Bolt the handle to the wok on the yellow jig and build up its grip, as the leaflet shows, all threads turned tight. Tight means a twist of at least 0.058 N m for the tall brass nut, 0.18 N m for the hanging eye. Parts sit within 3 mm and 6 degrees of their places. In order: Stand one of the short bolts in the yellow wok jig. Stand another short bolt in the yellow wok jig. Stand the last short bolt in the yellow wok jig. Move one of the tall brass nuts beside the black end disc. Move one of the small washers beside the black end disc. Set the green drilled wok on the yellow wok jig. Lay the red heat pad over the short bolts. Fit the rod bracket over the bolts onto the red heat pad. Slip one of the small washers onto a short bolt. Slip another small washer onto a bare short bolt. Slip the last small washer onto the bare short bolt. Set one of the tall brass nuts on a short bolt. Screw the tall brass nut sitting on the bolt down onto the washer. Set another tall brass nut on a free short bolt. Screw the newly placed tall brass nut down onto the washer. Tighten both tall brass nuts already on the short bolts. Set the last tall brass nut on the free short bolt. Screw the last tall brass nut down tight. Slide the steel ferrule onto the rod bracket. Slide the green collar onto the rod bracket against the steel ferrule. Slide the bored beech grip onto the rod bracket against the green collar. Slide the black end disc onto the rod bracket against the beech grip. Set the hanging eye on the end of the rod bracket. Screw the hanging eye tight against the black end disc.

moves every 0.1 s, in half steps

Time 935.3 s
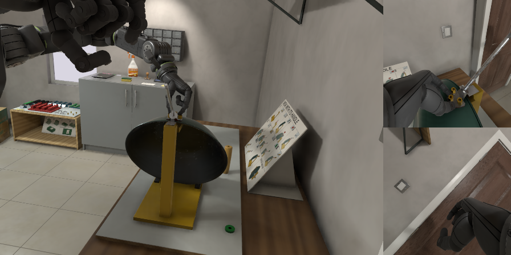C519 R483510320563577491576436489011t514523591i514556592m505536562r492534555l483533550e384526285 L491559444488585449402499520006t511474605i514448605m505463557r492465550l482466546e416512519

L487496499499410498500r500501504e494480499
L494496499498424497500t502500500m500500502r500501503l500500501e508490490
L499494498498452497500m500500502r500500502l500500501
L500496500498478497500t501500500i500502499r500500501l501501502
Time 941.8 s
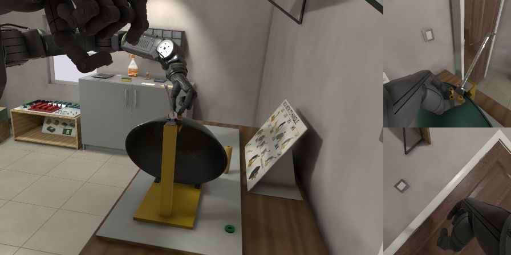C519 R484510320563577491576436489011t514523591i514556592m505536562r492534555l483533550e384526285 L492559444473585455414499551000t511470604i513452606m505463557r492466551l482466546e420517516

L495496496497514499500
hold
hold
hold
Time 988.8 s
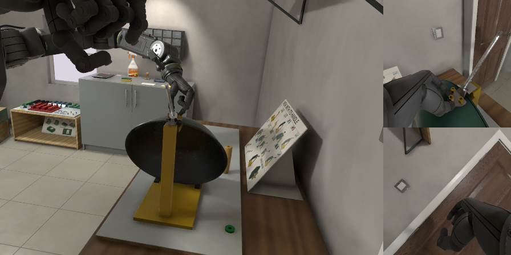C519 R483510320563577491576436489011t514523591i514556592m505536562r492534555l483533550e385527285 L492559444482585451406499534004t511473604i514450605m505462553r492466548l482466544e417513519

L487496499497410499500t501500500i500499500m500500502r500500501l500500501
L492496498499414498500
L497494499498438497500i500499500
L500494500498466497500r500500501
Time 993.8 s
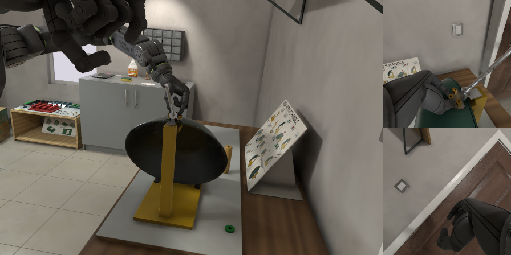C519 R483510320563577491576436489011t514523591i514556592m505536562r492534555l483533550e384526285 L491559444494586449400498509000t513470604i514451605m506463559r491466553l482467548e415512520

L508498497496596498500r500500498
L504498495496580498500
L501498494494552499500t499491497m500500497r500500498l500500498
L498498497496524498500
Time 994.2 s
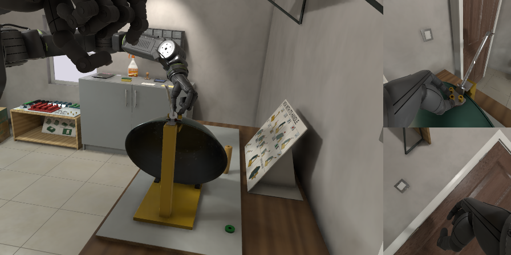C519 R484510320563577491576436489011t514523591i514556592m505536562r492534555l483533550e384526285 L492559444472585456415499553000t512470604i514453605m506463557r491467551l483467546e422518515

hold
Li501509497m500500498r500499498l500499498
hold
Lt503492498m500499498
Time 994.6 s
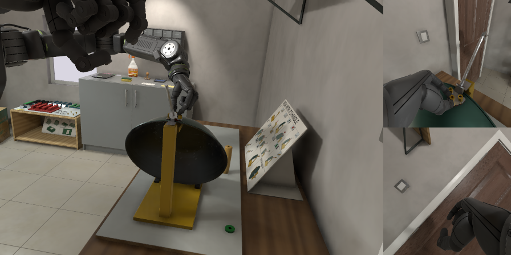C519 R483510320563577491576436489011t514523591i514556592m505536562r492534555l483533550e384526285 L492559444471585456417500555000t510469603i514453605m506463554r492466549l482466543e422519515

hold
Lt503494498i501507497r500499499l500499500
L496498498500498500500t500498499i500502499m500500501r500499500l500499500
L494496499500496500500t499500500i500499500m500501501r500500501l500501500
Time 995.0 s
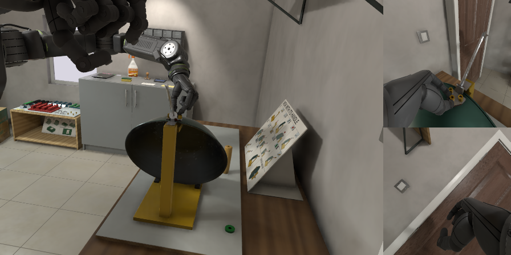C519 R483510320563577491576436489011t514523591i514556592m505536562r492534555l483533550e384526285 L492559444471585456417500555000t510470604i514453605m506462553r492465548l482465543e422519515

L494496499500494500500t500501500i500499500r500501501l500501500
L496496501500490500500t500502500i500498500
L494498502500466500500i500499500e483482514
L494498502500440500500
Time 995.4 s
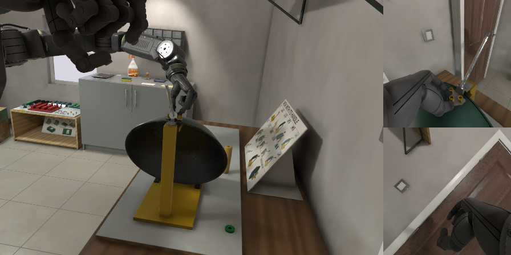C519 R483510320563577491576436489011t514523591i514556592m505536562r492534555l483533550e384526285 L492559444476585453411499545002t510472604i514451605m506463554r492466549l482466543e420518517

L489498502500420500500
L486498500500414500500t501500500i500499500m500500501l500500501
L486498497500410500500
L491496497499414498500
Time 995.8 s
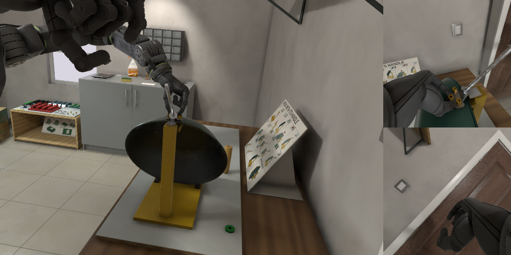C519 R483510320563577491576436489011t514523591i514556592m505536562r492534555l483533550e384526285 L491559444500586448400498497003t510472604i514449605m506463554r492466549l481466544e415511520

L497494499498436497500
Lt500499500
hold
hold
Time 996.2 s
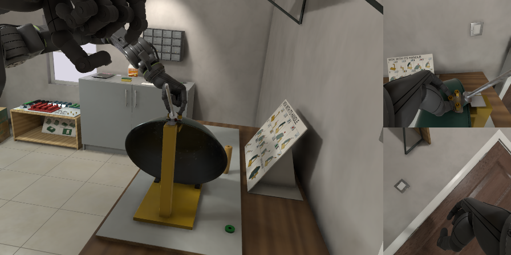C519 R483510320563577491576436489011t514523591i514556592m505536562r492534555l483533550e384526285 L491559444513585449403500476002t510471604i514449605m506463555r492466549l481466544e415510519

hold
hold
hold
L497500499t502497501i499504500m500500508r500500507l501501506
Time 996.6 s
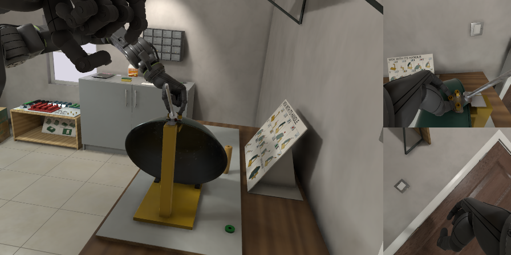C519 R483510320563577491576436489011t514523591i514556592m505536562r492534555l483533550e384526285 L491559444513585449403500475002t510471604i514449605m506463555r492466549l481466544e415510519

hold
L497502499t502501501i500503500
L497502499500504500500t502497498i501504498r500500501
L500502500500532500500t501492497i501508497m500500498r500500498l500499498
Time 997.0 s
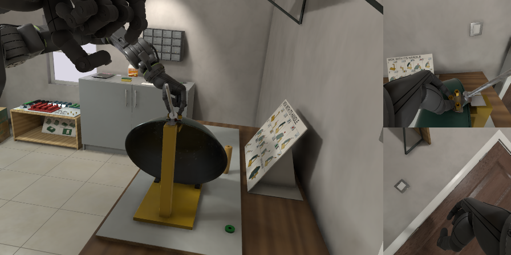C519 R483510320563577491576436489011t514523591i514556592m505536562r492534555l483533550e384526285 L491559444512585449403500477001t512471604i513451605m506463562r492466555l482467550e416510519

L503502501501562502500i501508497l501500498
L506500501500582500500m500500497r500500497l501500498
L508500502499590498500t500492497i502510496m500500497l501500498
L509498499498594497500r500500498
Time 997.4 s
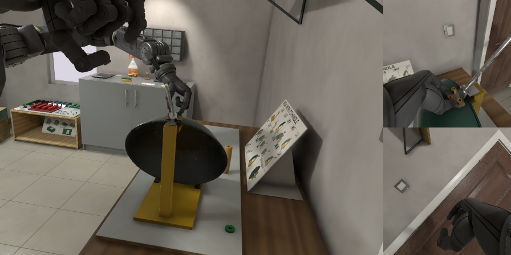C519 R483510320563577491576436489011t514523591i514556592m505536562r492534555l483533550e384526285 L491559444490586449401498516000t513469604i513451605m506463559r492466553l483467547e416512519

L508498497496590498500t499492497m500500497r500500498l500500498
L502496496494566499500i501508497r500500498l500500498
hold
L496498498497514499500t498491497m500500498r500500498l500500498
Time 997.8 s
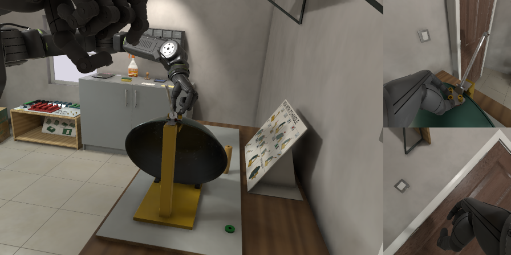C519 R484510320563577491576436489011t514523591i514556592m505536562r492534555l483533550e384526285 L492559443471585456416499555000t512470604i513452604m506463556r492467550l482467545e422518515

L497498499499504498500
L497498499
Lm500500498r500499499l500499499
Lt500496499i501504499m500500499
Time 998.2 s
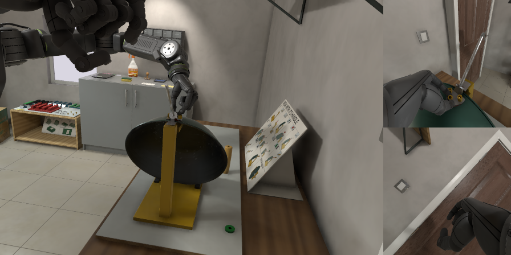C519 R483510320563577491576436489011t514523591i514556592m505536562r492534555l483533550e384526285 L492559443471585456417500555000t511470604i513452605m506463554r492466549l482466544e422518515

L498498501500498500500t501500500i500500501m500500501r500500501l500500501
L497496502500496500500t500501500i500499500r500501501l500501501
L497496502500494500500m500500501
L497496502500478500500
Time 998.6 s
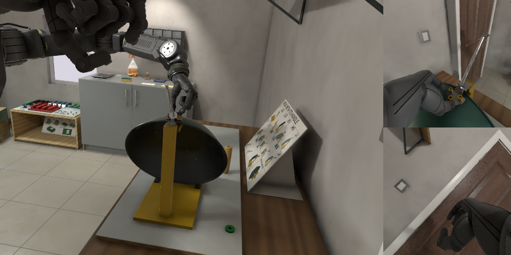C519 R483510320563577491576436489011t514523591i514556592m505536562r492534555l483533550e384526285 L492559444472585455415500553002t512472604i513450605m506463555r492467549l482467544e421518516

L494498502500452500500
L492500503502428499500e464456522
L487498502500416500500e466454518
L486498500500412500500t500499500e476466511
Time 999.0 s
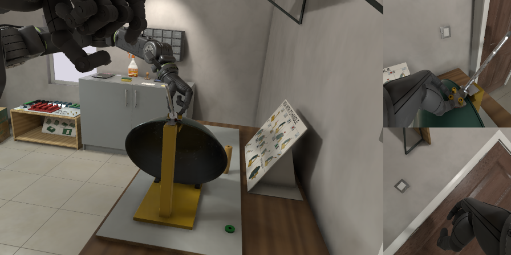C519 R483510320563577491576436489011t514523591i514556592m505536562r492534555l483533550e384526285 L491559444491586449401499516002t512471604i513450605m506463555r492467549l482467544e416513519

L486498497497410499500
L493496497498424497500i500502500
L497494499498450497500i500502499
Li500503499
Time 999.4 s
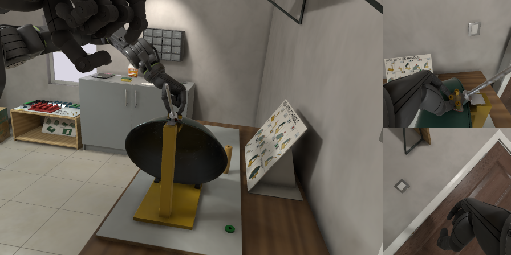C519 R483510320563577491576436489011t514523591i514556592m505536562r492534555l483533550e384526285 L491559444512585449403500477002t511471604i513450605m506463555r492467549l482467544e415511519

hold
hold
hold
L498500501t502499500i500499500m499500507r500499506l500500506
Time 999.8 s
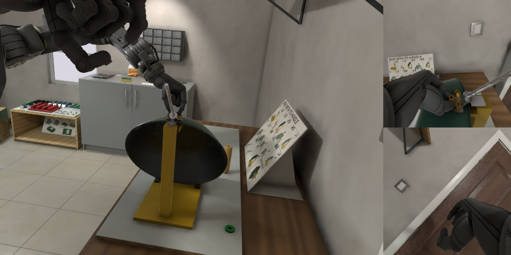C519 R483510320563577491576436489011t514523591i514556592m505536562r492534555l483533550e384526285 L491559444513585449403500475002t511472604i513451604m506463555r492467550l482467545e415510519

Lt502495499i500503499m499500505r500499505l500500504
L497502499t501496499i500502499m500500503r499499502l500499502
L499502498500506500500t501496499m500500498r499499498
L500502500500532500500i500502500l501499498
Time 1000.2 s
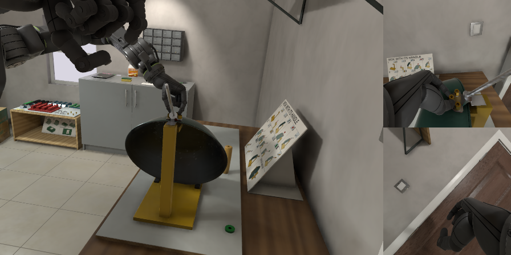C519 R483510320563577491576436489011t514523591i514556592m505536562r492534555l483533550e384526285 L491559444512585449403500477001t512470604i513451604m505463559r491466552l482466548e415511519

L503502501501562502500m500500498
L506500501500582500500t500498500r500500499
L509498499499590498500t500498499i501505498m500500499r500500499l500500499
L509498496498594497500t500497499i501506498m500500498r500500498
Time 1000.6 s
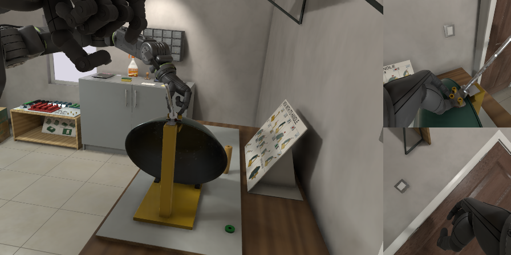C519 R483510320563577491576436489011t514523591i514556592m505536562r492534555l483533550e384526285 L491559444487586450403498522000t513470604i513451604m505463557r491466551l482466546e416512519

L508498494496590498500t499495498i501506498l500500498
L501496494496566498500t499494498m500500497r500499498
Lt499492497i501506498r500499498l500499498
L495498496497514499500m500500498
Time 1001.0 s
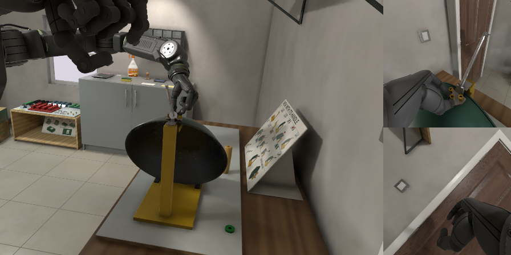C519 R484510320563577491576436489011t514523591i514556592m505536562r492534555l483533550e384526285 L492559444471585456416500554000t512469603i514452604m506463555r491465549l482465544e422518515

Lt501494498i501505498m500499498r500499498
L496498498t502496499i501504499
Lt502495499i501506498
Lt502494499i501507498l500500499
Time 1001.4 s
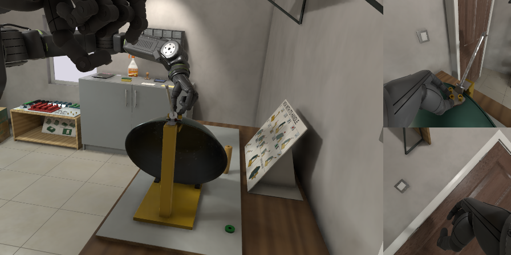C519 R483510320563577491576436489011t514523591i514556592m505536562r492534555l483533550e384526285 L492559444470585456417500556000t512469603i514452604m506462553r491464547l482465543e422519515

Lt502493498
Li501507498
Lt502492498i501508498
L496498498t501496499i501504499
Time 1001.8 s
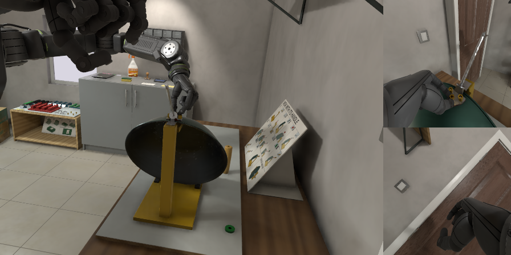C519 R483510321563577491576436489011t514523591i514556592m505536562r492534555l483533550e384526285 L492559444470585456417500556000t512468603i513452605m506462553r491464547l481465543e422519515

L496498498500496500500t500501500i500500499
L494496499i500499500
L496496501500494500500t500501500
L496496501502478499500
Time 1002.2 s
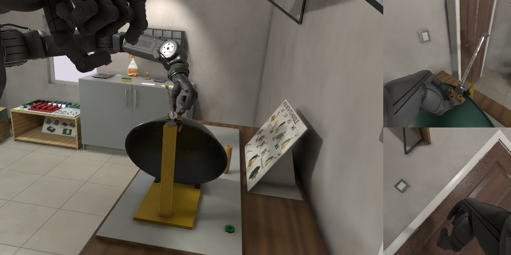C519 R483510320563577491576436489011t514523591i514556592m505536562r492534555l483533550e384526285 L492559444472585455415500553001t511470604i513450605m506462553r491464547l481465543e421518516

L494498502502452499500
L492500503502428499500i500501499
L488498501500416500500
L487498499497412499500t501500500
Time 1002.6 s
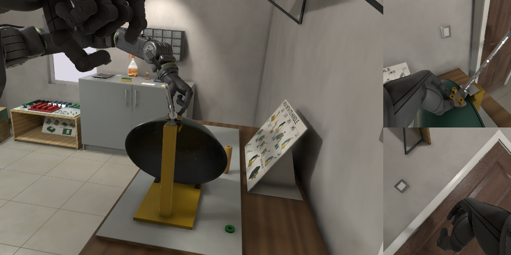C519 R483510320563577491576436489011t514523591i514556592m505536562r492534555l483533550e384526285 L492559444488586450402499522001t511470604i513451604m506462553r491464547l481465543e416514519

L488498496497410499500t501500500
L492496498498424497500e503476491
L496496498498452497500i500501500
hold
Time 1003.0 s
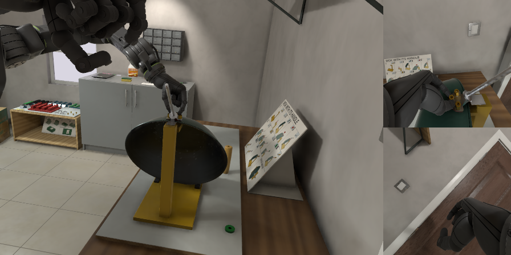C519 R483510320563577491576436489011t514523591i514556592m505536562r492534555l483533550e384526285 L491559444511585448402500478002t511470604i513450605m506462553r491464547l481465543e415510519

L498498501500492500500
Li500502500
hold
hold
Lt501500500i500501500m500501510r500502508l501502507
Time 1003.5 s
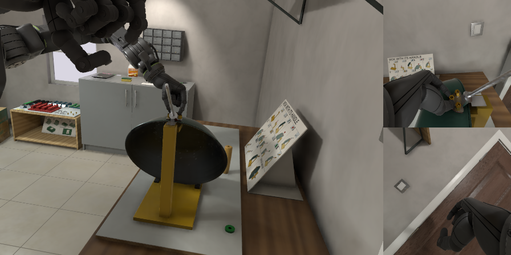C519 R483510320563577491576436489011t514523591i514556592m505536562r492534555l483533550e384526285 L491559444513585449403500475002t512471604i513450605m506462553r491464547l481465543e415509519

L497500499t502495499i501504499m500501508r500502507l501502506
Lt501496499i500503499m500501505r500501504l501501504
L497502499500506500500m500500499r500500499l500500499
L500502500500532500500i500503499m500500498e499512503
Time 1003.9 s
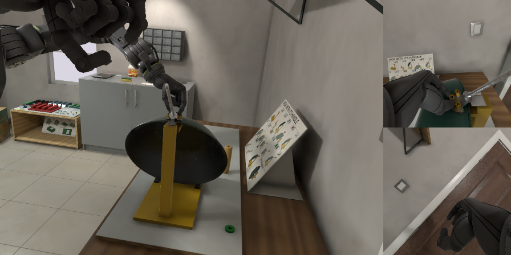C519 R483510320563577491576436489011t514523591i514556592m505536562r492534555l483533550e384526285 L491559444513585449403500476000t512470604i513450605m506464560r492466553l482467548e415509519

L503502501501562502500m500500498r500500498e499518506
L506500501500582500500l500499499
L508500502499590498500t500497499i501505498m500500498r500499499
L509498499498594497500t500496499i501506498r500499499
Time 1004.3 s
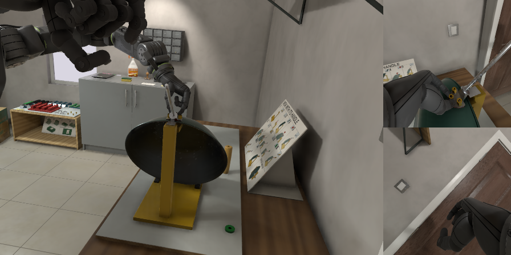C519 R483510320563577491576436489011t514523591i514556592m505536562r492534555l483533550e384526285 L491559444491586449401498516000t513470604i513451605m506463558r492466551l482466546e416513519

L507498496496590498500t499494498i501507498m500500498r500499498l501499499
L503496493496566498500t499492498m500500498l501499498
Lt499492498i501507498m500500498r500500498
L495498496497514499500t500492498m500500498r500499498l500500498
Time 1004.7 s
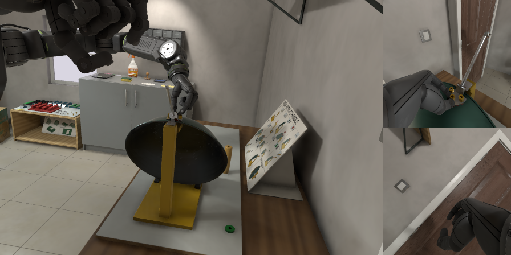C519 R484510320563577491576436489011t514523591i514556592m505536562r492534555l483533550e384526285 L492559444472585456416500554000t512468604i514453604m506463555r492465549l482465544e422518515

Li501507498
Lt502492497m500499498
L496498498i501509497r500500499
hold
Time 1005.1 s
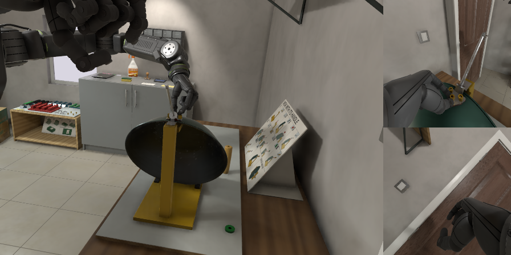C519 R483510321563577491576436489011t514523591i514556592m505536562r492534555l483533550e384526285 L492559444471585455417500555000t511467603i513452605m506463553r492464548l482465543e422519515

Lt501497499i501504498
L495498496502498499500t500500501i500499500m500501501r500500501
L495496496502496499500t500501500
L496496498500494500500t500501500i500498500
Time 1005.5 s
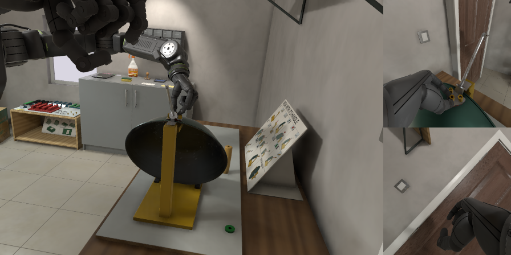C519 R483510320563577491576436489011t514523591i514556592m505536562r492534555l483533550e384526285 L492559444471585456416500554000t510469604i513451605m506463554r492464548l482465543e422519515

L494498499501478502500
L493498500501454502500
L491498501502430499500t501500500e463460524
L488498501500418500500
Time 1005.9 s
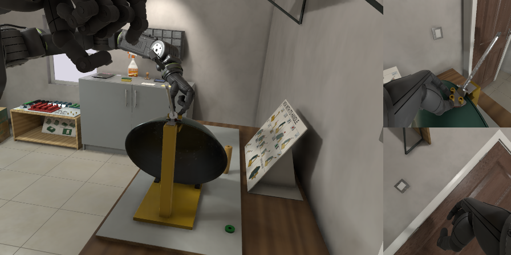C519 R483510320563577491576436489011t514523591i514556592m505536562r492534555l483533550e384526285 L492559444484585451404499529000t510470604i514450605m506463554r492464548l482465543e418516518

L487498499499416498500e478466510
L489498498499414498500e491484504
L494496499498428497500e501492497
L497496499498454497500t502500499
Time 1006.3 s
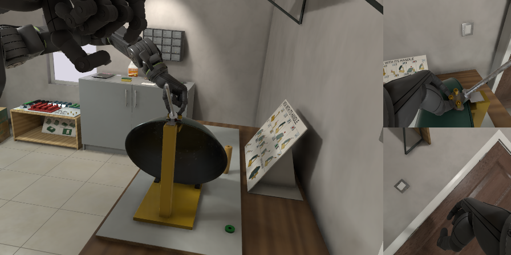C519 R483510320563577491576436489011t514523591i514556592m505536562r492534555l483533550e384526285 L491559444508585448401499484002t510471604i513449605m506463554r492464548l482465543e415511520

L498496501
hold
Lt500499500i499502500
Lt501500501i500502500m499500508r500502507l500502507
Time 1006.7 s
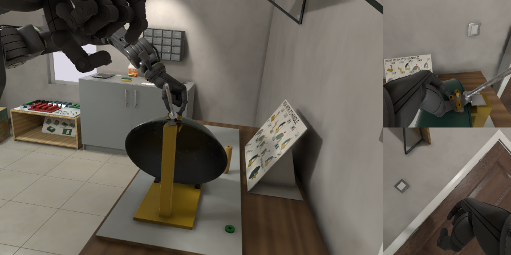C519 R483510320563577491576436489011t514523591i514556592m505536562r492534555l483533550e384526285 L491559444511585448402500479002t512471603i513449605m506463554r492464548l482465543e415511520

Lt502496499i501506498m499500506r500502505l500502505
Lt502495499m500500502r500501501l500500502
Lt500499500i500501500
Lt500498500i500501500
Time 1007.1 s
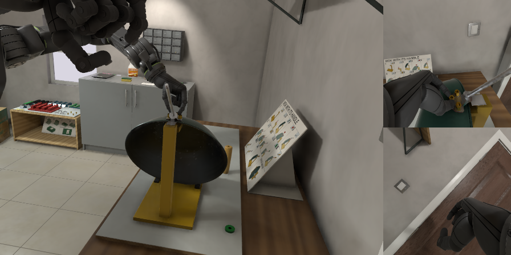C519 R483510320563577491576436489011t514523591i514556592m505536562r492534555l483533550e384526285 L491559444511585448402500479001t512471604i513451605m506463558r492466551l482466546e415511520

L497500499t500496499i500502499m500500499r500499499
Li500504499m500500499l501500499
L497502499t501495499m500500498r500499499
Li501505499l500500499
L499502498500518500500
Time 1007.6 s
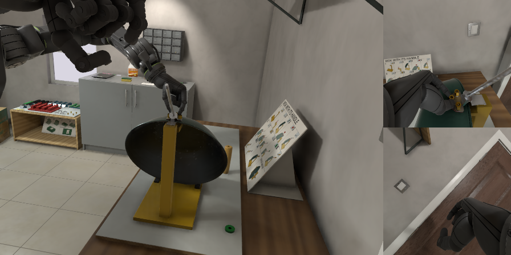C519 R483510320563577491576436489011t514523591i514556592m505536562r492534555l483533550e384526285 L491559444511585448402500479000t513470604i513451605m506463556r492465550l482466545e415511520

L502502499501548502500t500495498i501506498m500499499r499500499l500499499
L504502499501574502500t500494498
L507500500500588500500i501507498m500499499r500500498l500499499
L508498497498592497500t500493498i501508498m500500498r500499498l500500499
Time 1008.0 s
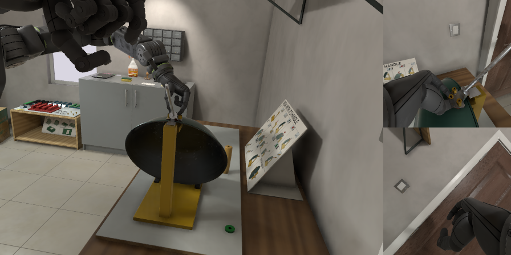C519 R483510320563577491576436489011t514523591i514556592m505536562r492534555l483533550e385526285 L491559444495585448400498507000t513469603i513451605m506462555r491465549l482465545e416512519

L508498494496592498500t500491497i501509497l500500499
L506498494496576498500l500500499
L501498494496548498500
hold
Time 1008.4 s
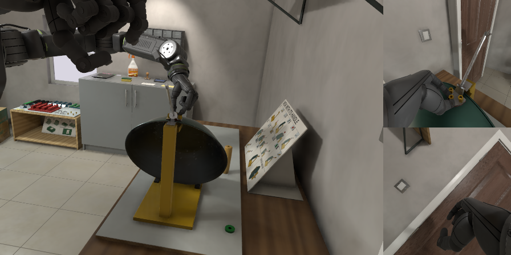C519 R483510320563577491576436489011t514523591i514556592m505536562r492534555l483533550e385526285 L492559443471585456416499555000t513470604i513452605m506463553r491464547l481465543e422518515

hold
hold
hold
Lt500494498i501505498
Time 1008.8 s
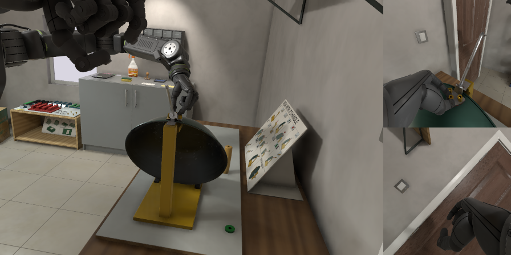C519 R483510320563577491576436489011t514523591i514556592m505536562r492534555l483533550e384526285 L492559443470585457418500557000t512470604i513452605m506463553r491464547l481465543e423519515

Lt500495499i501503499
L497498499500498500500t500497500i500502500
L496498501500496500500t500499500i500500501
L496496501t500500499i500499500
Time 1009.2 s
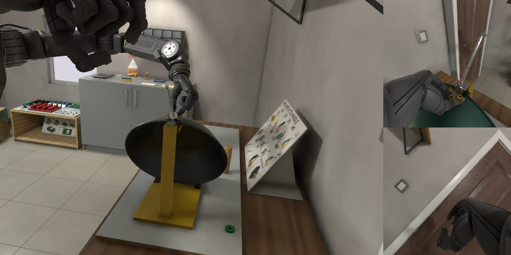C519 R483510320563577491576436489011t514523591i514556592m505536562r492534555l483533550e384526285 L492559443470585456417500556001t512471604i513451605m506463553r491464547l481465543e422519515

L497496502500494500500t500500499
L497496502500476500500e488486511
L494498502500450500500
L491498501500428500500
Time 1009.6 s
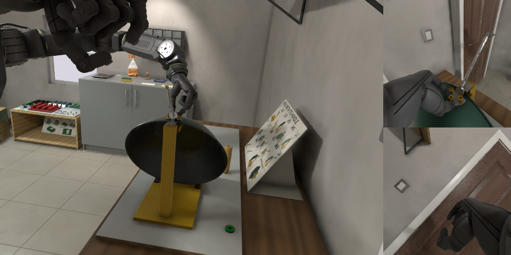C519 R483510320563577491576436489011t514523591i514556592m505536562r492534555l483533550e384526285 L492559444476585453411499545002t512472604i514450605m506463553r491464547l481465543e420517517

L488498501500416500500
L487496499499414498500
L487496499499412498500i499500500
L493496500498430497500
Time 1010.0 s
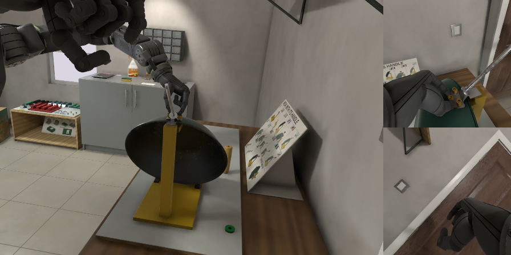C519 R483510320563577491576436489011t514523591i514556592m505536562r492534555l483533550e384526285 L491559444500585448400499498003t512471604i513449605m506463553r491464547l481465543e415510520

L498496501498456497500
Li500502499
Li500502499
L498498501500498500500
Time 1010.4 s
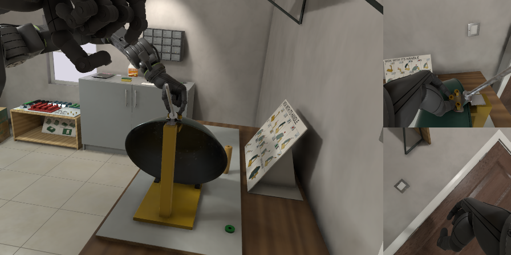C519 R483510320563577491576436489011t514523591i514556592m505536562r492534555l483533550e384526285 L491559444511585448402500479002t512471604i513450605m506463553r491464547l481465543e415510519

hold
hold
Lt501500500m499501509r500502508l501502507
L497500499t501496499i501504499m499501507r500502506l501502505
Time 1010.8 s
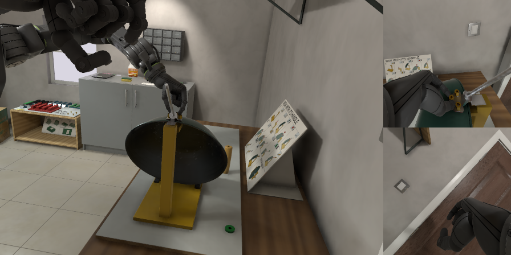C519 R483510320563577491576436489011t514523591i514556592m505536562r492534555l483533550e384526285 L491559444511585448402500479002t512472604i513450605m506463555r492465549l482466544e415510519

Li501505499m500500503r500501503l501501502
L497502499500506500500t501495499m500500498r500500498
L500502500500530500500
L503502501501560502500t500495499i500505498m500500497r500500498l500500498
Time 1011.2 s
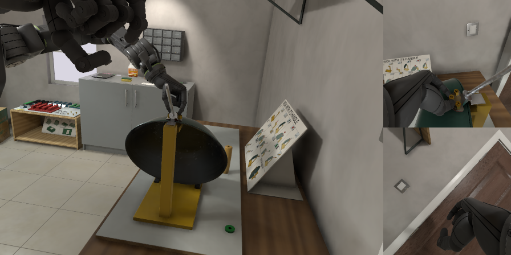C519 R483510320563577491576436489011t514523591i514556592m505536562r492534555l483533550e384526285 L491559444508585448401500484000t513470603i514451605m505464558r492466551l482467547e415510520

L506500501500580500500t500495499r500500498
L509498499499588498500t500495499i501507498m500500498l500499498
L508498494499592498500t500495499i501508498m500499498r500499498
L504498492496590498500t500493498
